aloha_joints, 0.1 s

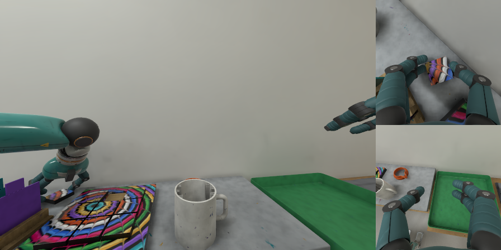R joints 47 138 -52 143 -140 12 -8, 403 -375 225, 79 13 -60, 17 -99 1, 55, tips 0 -37 146, 12 36 147, -12 36 147. L joints 72 47 -62 81 -143 94 0, 616 315 21, 36 51 -78, 71 -69 -13, 45, tips 0 31 146, 12 -29 146, -12 -32 147. Torso joints 469. Base. Camera 198 -14 238, 99 -15 -5, -15 -99 0
[1.260, 0.817, -1.076, 1.413, -2.498, 1.642, 0.001, 0.35, 0.000, 0.031, 0.146, 0.012, -0.029, 0.146, -0.012, -0.032, 0.147, 0.825, 2.415, -0.914, 2.501, -2.451, 0.215, -0.138, 0.44, 0.000, -0.037, 0.146, 0.012, 0.036, 0.147, -0.012, 0.036, 0.147, 0.469, 0.000, 0.000, 0.000]

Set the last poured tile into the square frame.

[1.260, 0.818, -1.077, 1.414, -2.496, 1.644, -0.001, 0.23, 0.000, 0.027, 0.145, 0.012, -0.027, 0.146, -0.012, -0.026, 0.146, 0.825, 2.417, -0.913, 2.501, -2.451, 0.213, -0.138, 0.44, 0.000, -0.036, 0.146, 0.012, 0.035, 0.147, -0.012, 0.036, 0.147, 0.469, 0.000, 0.000, 0.000]
